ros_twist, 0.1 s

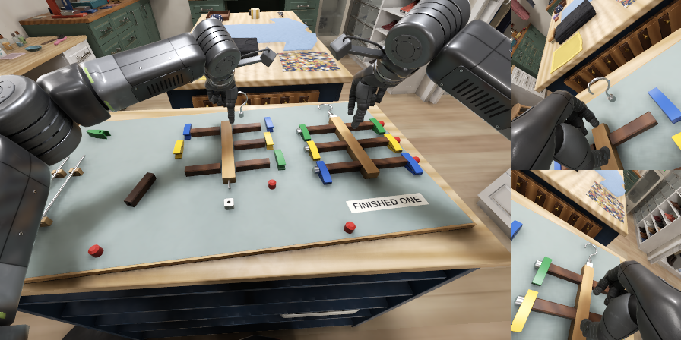R 624 -152 118, 0 0 -100, 100 -1 0, 24, tips 15 19 124, 15 75 125, 6 43 75, -10 40 66, -21 39 59. L 668 161 78, 0 0 -100, -95 -31 0, 20, tips 15 -22 124, 15 -71 125, 6 -43 74, -10 -40 66, -22 -39 59. Base. Camera 159 13 390, 69 11 -72, 14 -99 -2

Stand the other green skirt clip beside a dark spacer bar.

right_twist: {linear: {x: 0.000, y: 0.004, z: 0.001}, angular: {x: 0.00, y: 0.00, z: 0.00}}
right_gripper: {position: 0.024}
right_thumb: {thumb_x: 0.000, thumb_y: 0.000, thumb_z: 0.000}
right_index: {index_x: 0.000, index_y: 0.000, index_z: 0.000}
right_middle: {middle_x: 0.000, middle_y: 0.000, middle_z: 0.000}
right_ring: {ring_x: 0.000, ring_y: 0.000, ring_z: 0.000}
right_little: {little_x: 0.000, little_y: 0.000, little_z: 0.000}
left_twist: {linear: {x: 0.000, y: 0.004, z: -0.001}, angular: {x: 0.00, y: 0.00, z: 0.00}}
left_gripper: {position: 0.020}
left_thumb: {thumb_x: 0.000, thumb_y: 0.000, thumb_z: 0.000}
left_index: {index_x: 0.000, index_y: 0.000, index_z: 0.000}
left_middle: {middle_x: 0.000, middle_y: 0.000, middle_z: 0.000}
left_ring: {ring_x: 0.000, ring_y: 0.000, ring_z: 0.000}
left_little: {little_x: 0.000, little_y: 0.000, little_z: 0.000}
cmd_vel: {linear: {x: 0.003, y: -0.104}, angular: {z: 0.44}}
